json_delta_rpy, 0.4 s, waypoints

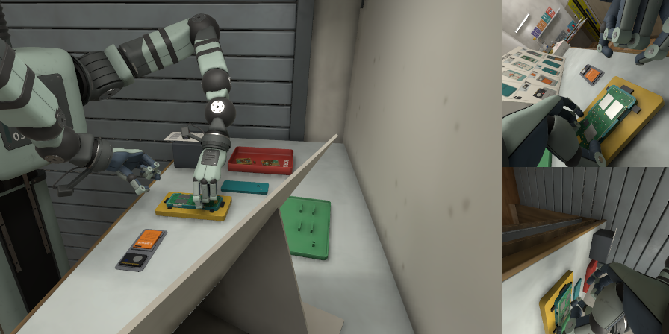R 333 86 55, 74 21 -64, -28 96 -1, 28, tips 13 11 90, 13 67 92, 5 37 62, -8 34 55. L 433 122 19, -3 -2 -100, -28 96 -1, 30, tips 13 -10 91, 13 -68 91, 6 -37 62, -8 -34 56. Base. Camera 773 -390 376, -37 83 -41, 91 41 1

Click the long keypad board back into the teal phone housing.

{"right": {"position": {"x": 0.1, "y": -0.4, "z": 0.1}, "rotation": {"roll": -0.3, "pitch": 0.5, "yaw": 0.1}, "grip": 0.36, "thumb": {"thumb_x": -0.3, "thumb_y": -0.5, "thumb_z": 0.8}, "index": {"index_x": 0.0, "index_y": 0.2, "index_z": 0.0}, "middle": {"middle_x": 0.0, "middle_y": -0.2, "middle_z": -0.4}, "ring": {"ring_x": 0.0, "ring_y": 0.0, "ring_z": 0.1}}, "left": {"position": {"x": 0.0, "y": 0.0, "z": 6.0}, "rotation": {"roll": 0.2, "pitch": -0.4, "yaw": -0.1}, "grip": 0.38, "thumb": {"thumb_x": -0.1, "thumb_y": 0.0, "thumb_z": 0.0}, "index": {"index_x": -0.4, "index_y": -0.6, "index_z": -0.1}, "middle": {"middle_x": 0.0, "middle_y": 0.3, "middle_z": -0.5}, "ring": {"ring_x": 0.0, "ring_y": 0.0, "ring_z": -0.6}}, "base": {"forward": -0.2, "left": -0.1, "turn_left": 0.0}}
